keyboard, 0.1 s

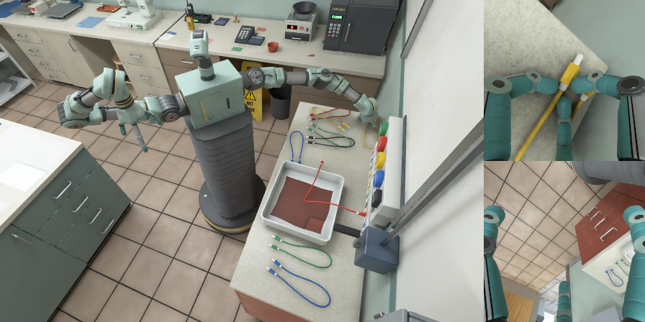R -442 691 684, 0 100 0, 98 0 -18, 142, tips 0 -82 147, 71 41 147, -71 41 147. L 674 1124 1123, 40 82 41, 57 -57 59, 19, tips 0 18 133, 15 -9 133, -15 -9 132. Base. Camera 1132, -6 79 61, 100 8 0

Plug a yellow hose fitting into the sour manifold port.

L> f1 q3 x9 thumb 0 -2 0 index -2 1 0 middle 2 1 0
